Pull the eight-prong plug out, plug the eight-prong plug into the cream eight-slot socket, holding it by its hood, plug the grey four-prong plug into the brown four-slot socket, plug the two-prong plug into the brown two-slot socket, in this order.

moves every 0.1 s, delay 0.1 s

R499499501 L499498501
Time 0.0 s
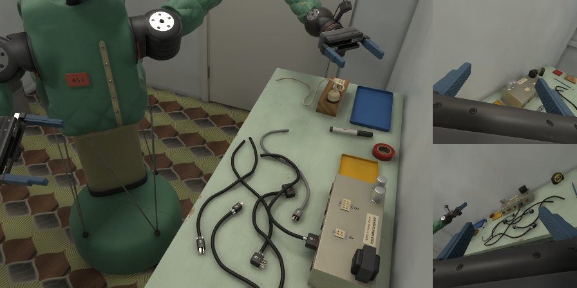C541 R423621379599507492490542410110e311727398 L597618465534507406406503466110e537595634

hold
Le505508498
R498499500 Le505513501
Le505512500
L498498500e505510499
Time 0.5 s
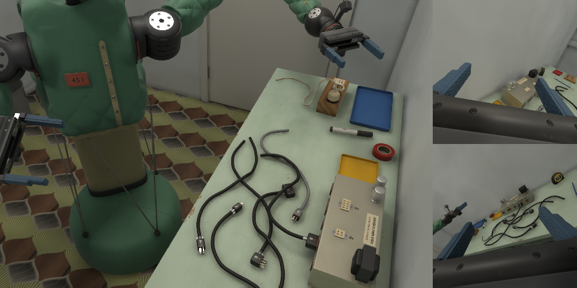C541 R423621379599507492490542410110e310727398 L598618465534507406406503466110e538598635

Le505510499
hold
Le505511499
hold
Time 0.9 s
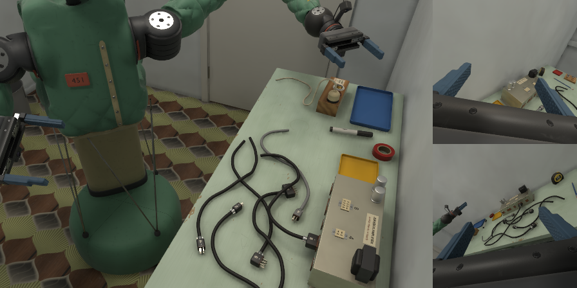C541 R423621379599507492490542410110e310727398 L597618465534507406406503466110e538602635

Le505511499
hold
Le505512499
hold
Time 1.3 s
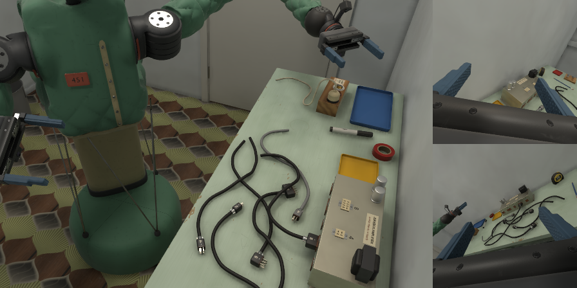C541 R423621379599507492490542410110e310727398 L597618465534507406406503466110e539606636

Le505513499
Le505515499
Le505515499
L499498501e505515498
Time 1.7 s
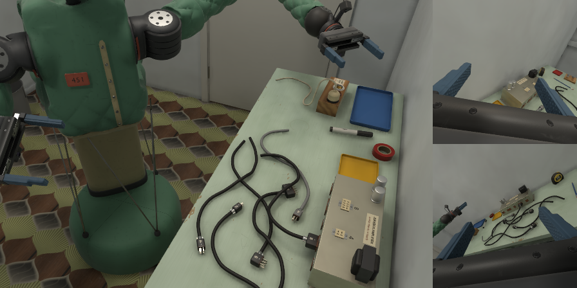C541 R423621379599507492490542410110e310727398 L597618465534507406406503466110e540612637

Le505517499
Le506519497
Le506522498
Le506522497
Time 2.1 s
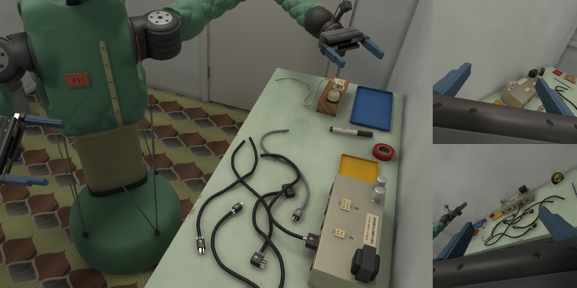C541 R423621379599507492490542410110e310727398 L598618465534507406406503466110e541619637

hold
hold
hold
hold
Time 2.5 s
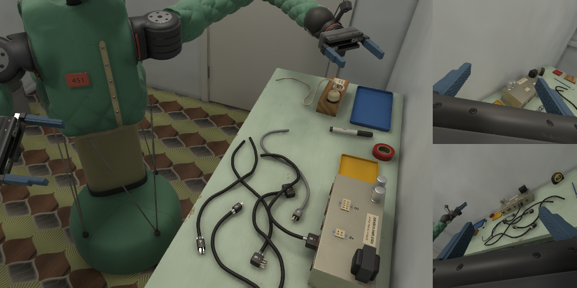C541 R423621379599507492490542410110e310727397 L598618465534507406406503466110e542624637

L498499500500500500460
L496501496500499500460
L493505490500497500460
L487511480501495501460e522535480
L482517472502492502461e528524473
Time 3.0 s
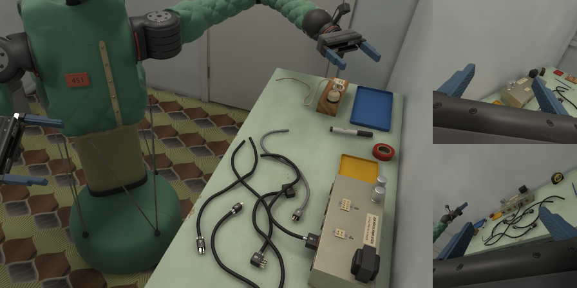C541 R423621379599507492490542410110e310727397 L596619463536507407407503464087e544631635

L478520466501490502500e533519466
L475521463501490502500e537517458
L476521463502490502500e538509455
L476522464502490502500e538499449
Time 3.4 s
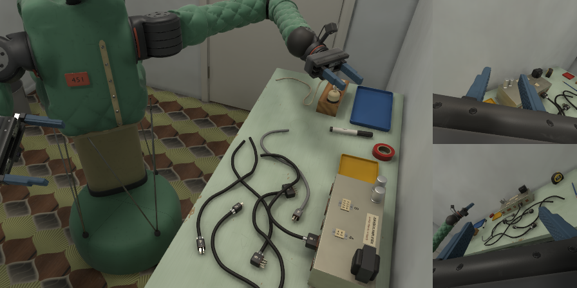C541 R423621379599507492490542410110e310727398 L588628448547511413412501453048e557640621

Re502500499 L475521463501490501500e540489443
L475523463502490502500e539485436
L476523463502489502500e538484430
L476522463502489502500
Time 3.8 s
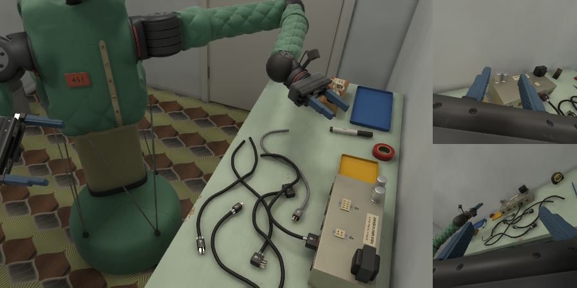C541 R423621379599507492490542410110e310727398 L577640430561515422421500438048e578636590

L476523464502490502500
L475522463502490502500
L475523464502490502500
L475523463502490502500
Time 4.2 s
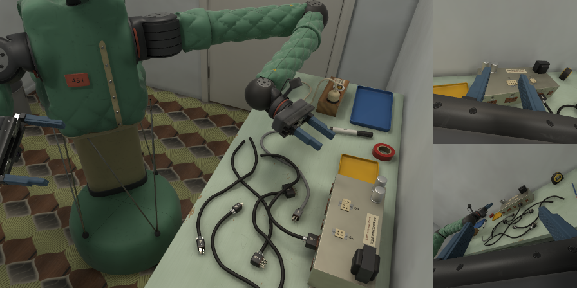C541 R423621379599507492490542410110e310727397 L568649416571518431430500428048e587630565

L476522464502490502500
L475522463502489502500
L475523464501489502500e496497413
L474523464501489502500e490496414
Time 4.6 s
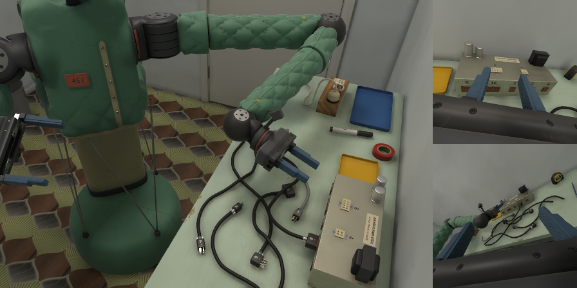C541 R423621379599507492490542410110e310727397 L558660399580522443442500418048e590627529

L476521465502490502500e486498422
L476521466502491502500
L479517471501492502500
L484514478501493502500
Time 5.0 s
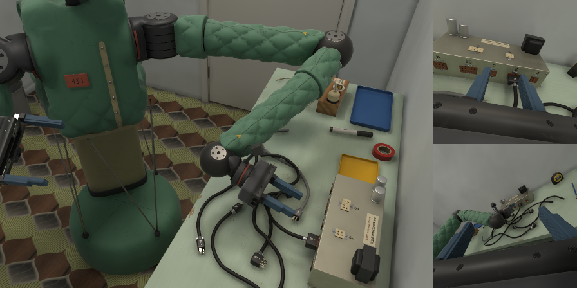C541 R423621379599507492490542410110e311727397 L547672382587525458457500410048e583628490

L491506489
L496501497
R499498502
hold
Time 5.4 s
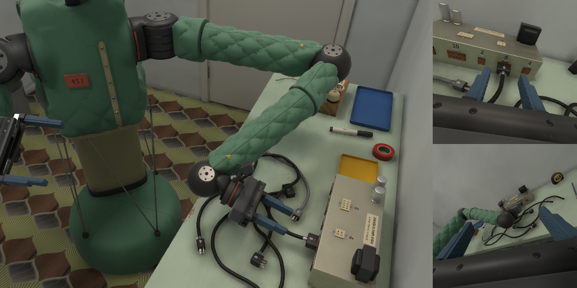C541 R423621379599507492490542410110e310727397 L544674377589527462461500408048e582629484

hold
L499499500
L499498500
hold
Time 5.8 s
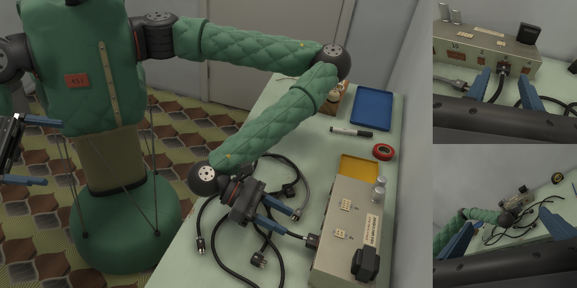C541 R423621379599507492490542410110e310727397 L543675377589527462461500408048e582629484

L499497501
hold
hold
hold
L502501499
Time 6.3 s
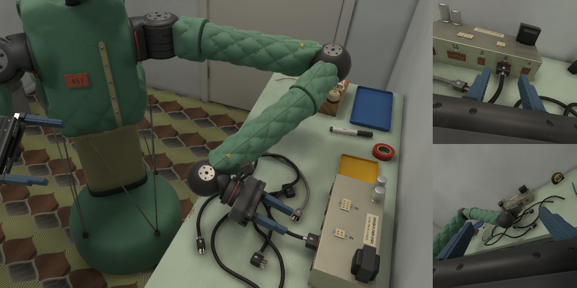C541 R423621379599507492490542410110e311727397 L543674377589527462461500408048e582629484

L506505498
L512511496
L517515493
L519515492
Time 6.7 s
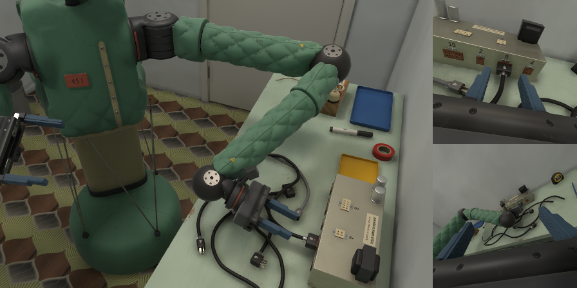C541 R423621379599507492490542410110e311727397 L549679375589527462461500408048e582631486

L519513492
L517509493e499502498
L513505494
L510502496
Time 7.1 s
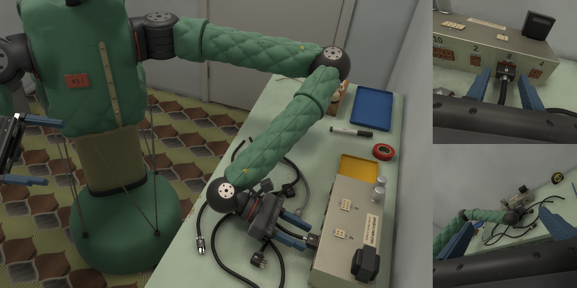C541 R423621379599507492490542410110e311727397 L556684372589527462461500408048e582632487

L508501497
L505501498
L503500499
L502500500500500499500
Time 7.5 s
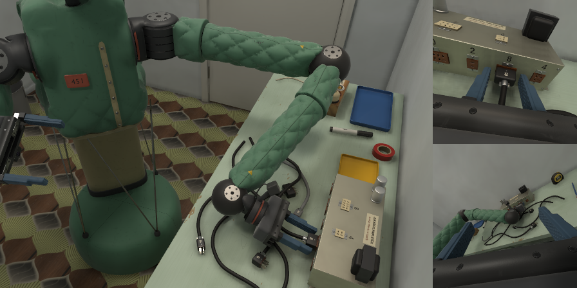C541 R423621379599507492490542410110e311727397 L558684371588528462461500408048e583632488

hold
hold
L501499500500500499460
L501499500500500498460
L501499500500500498460
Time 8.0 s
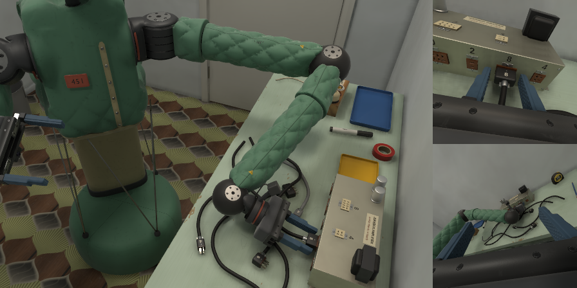C541 R423621379599507492490542410110e311727397 L558684371588528462461500408039e583632488

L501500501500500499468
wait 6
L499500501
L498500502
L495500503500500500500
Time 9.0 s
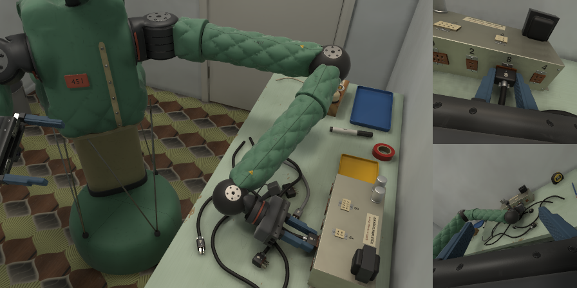C541 R423621379599507492490542410110e311727397 L558684371588528462460500408032e583632488

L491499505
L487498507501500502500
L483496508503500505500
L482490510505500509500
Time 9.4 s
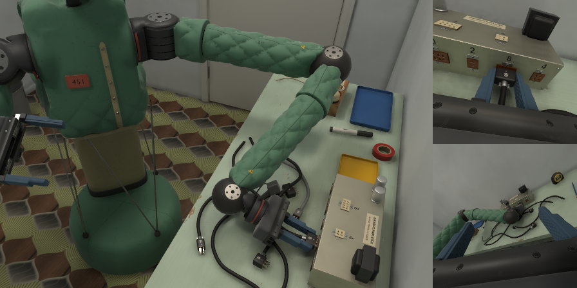C541 R423621379599507492490542410110e311727397 L557684371587530462460500408032e583632488

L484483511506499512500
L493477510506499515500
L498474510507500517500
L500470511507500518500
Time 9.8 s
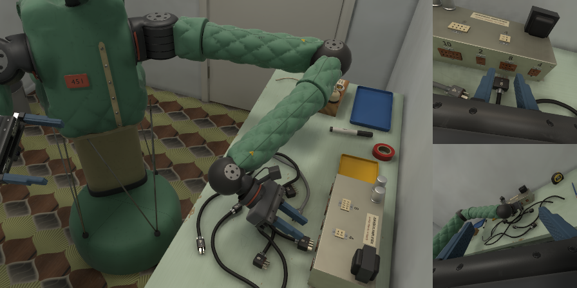C541 R423621379599507492490542410110e311727397 L552677376580550466461500408027e584629491

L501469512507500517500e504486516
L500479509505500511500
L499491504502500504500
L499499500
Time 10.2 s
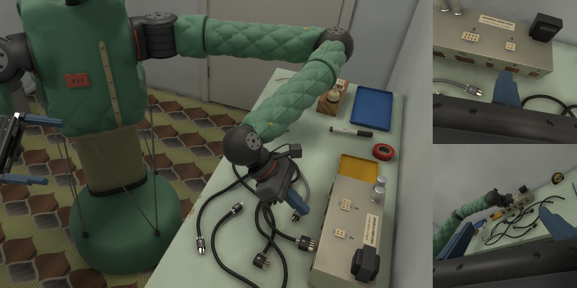C541 R423621379599507492490542410110e310727397 L553668380568567471460500408000e586624500

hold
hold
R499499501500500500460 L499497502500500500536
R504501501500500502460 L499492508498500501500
